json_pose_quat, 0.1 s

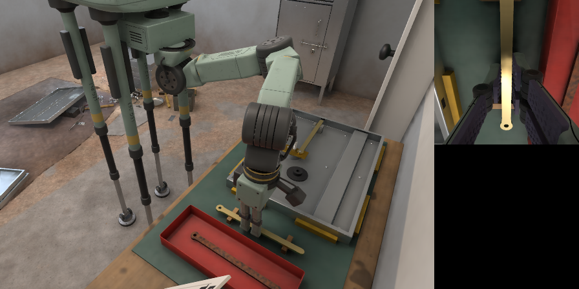R 720 -284 853, 0 0 -100, 8 -100 0, 11. Base. Camera 882 -623 1346, -48 63 -61, 79 62 1
{"arm": {"position": [0.720, -0.284, 0.853], "rotation": [0.001, -0.999, -0.038, -0.001], "gripper": 0.011}, "base": [0.000, 0.000, 0.000]}

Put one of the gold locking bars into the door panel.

{"arm": {"position": [0.720, -0.284, 0.859], "gripper": 0.000}}
